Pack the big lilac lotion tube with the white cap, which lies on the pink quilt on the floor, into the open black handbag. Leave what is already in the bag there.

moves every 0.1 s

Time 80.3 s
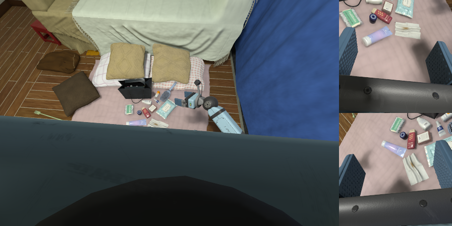C569 R518651334423545545562540567094e605631228 L385664281557540572581486443094e418614173 E504569

hold
E505490
E515466
E528437
E536418
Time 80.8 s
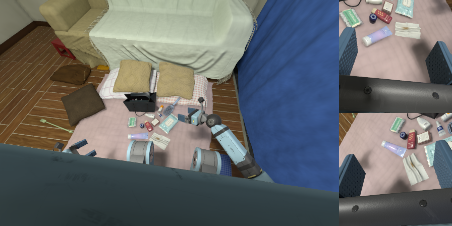C562 R523653331425545549566540564094e605633220 L388666285561540569578486439094e415616176 E507562

E536420
E525443
hold
hold
hold
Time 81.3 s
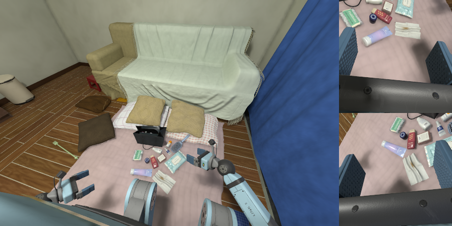C545 R535658323432545558573540555094e602638203 L395671294569540560570486430094e408621183 E515545

hold
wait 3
R500504500e500504500 L500504500e500504500
R500511500e500511500 L500511500e500511500
R500517500e500517500 L500517500e500517500
R500517500e500518500 L500517500e500518500
